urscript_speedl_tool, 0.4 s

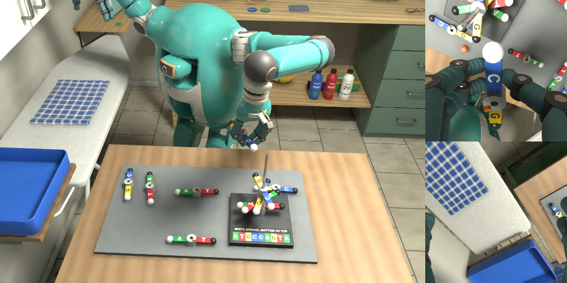R -390 491 1256, 0 100 0, 83 0 -56, 126, tips 0 -75 146, 12 74 147, -12 74 147. L 96 653 793, -4 99 13, -93 1 -38, 12, tips 0 12 146, 12 -17 147, -12 -16 147. Base. Camera 949, 0 64 77, 100 0 0

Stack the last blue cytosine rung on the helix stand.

speedl(in_tool([0.000, 0.000, 0.000, 0.00, 0.00, 0.00]), a=5) # right
rq_move(0) # right
set_thumb([0.000, 0.000, 0.000]) # right
set_index([0.000, 0.000, 0.000]) # right
set_middle([0.000, 0.000, 0.000]) # right
speedl(in_tool([0.130, -0.102, -0.046, -0.12, -0.01, -1.04]), a=5) # left
rq_move(255) # left
set_thumb([0.000, 0.000, 0.000]) # left
set_index([0.000, 0.000, 0.000]) # left
set_middle([0.000, 0.000, 0.000]) # left
set_base([0.000, 0.000, 0.000])
